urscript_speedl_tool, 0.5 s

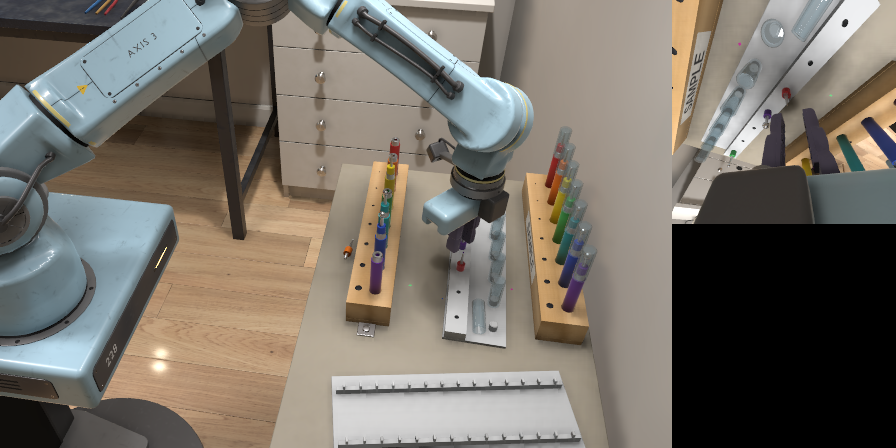R 185 605 650, -1 100 0, -78 -1 -63, 20. Camera 684, 0 67 74, 100 -1 0

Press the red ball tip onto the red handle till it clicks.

speedl(in_tool([0.009, -0.008, 0.016, 0.00, 0.00, 0.00]), a=5)
rq_move(186)
